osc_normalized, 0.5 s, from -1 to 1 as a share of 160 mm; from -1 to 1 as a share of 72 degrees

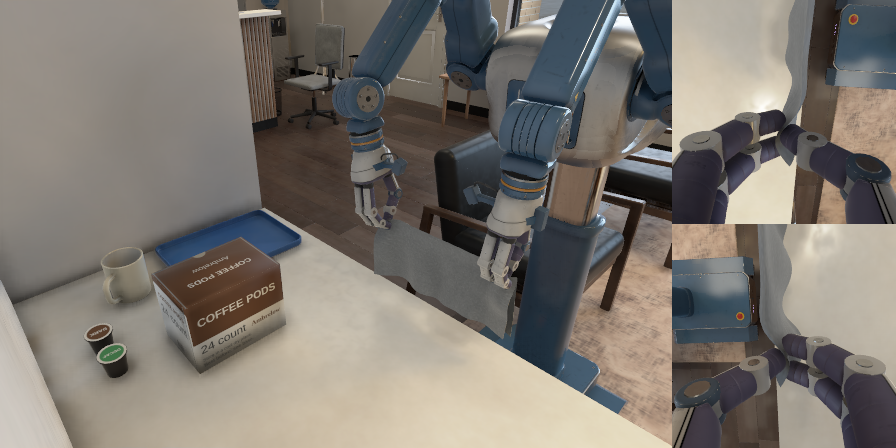R 580 -101 168, -9 21 -97, 100 1 -9, 0, tips 0 -7 143, 12 6 145, -12 7 145. L 580 149 169, -1 -3 -100, -100 0 1, 0, tips 0 6 143, 12 -7 145, -12 -6 145. Camera 1153 421 595, -57 -66 -49, -75 66 -3

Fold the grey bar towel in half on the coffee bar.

[-0.001, 0.003, 0.000, 0.000, 0.000, 0.000, 1.00, 0.000, 0.000, 0.000, 0.000, 0.000, 0.000, 0.000, 0.000, 0.000, -0.001, -0.003, -0.001, 0.000, 0.000, 0.000, 1.00, 0.000, 0.000, 0.000, 0.000, 0.000, 0.000, 0.000, 0.000, 0.000]
